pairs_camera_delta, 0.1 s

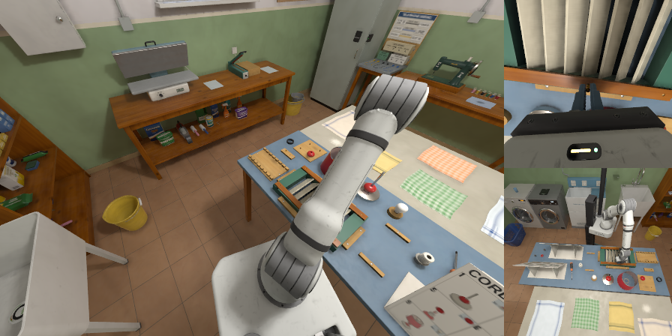R 408 91 847, 0 66 75, -75 -50 43, 8. Base. Camera 772, 0 -66 -75

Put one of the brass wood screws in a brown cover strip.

position x=+3 y=+1 z=+2 rotation rx=-0.2 ry=+0.1 rz=+0.0 grip=-8 | base forward=+0 left=+0 turn_left=+0.0
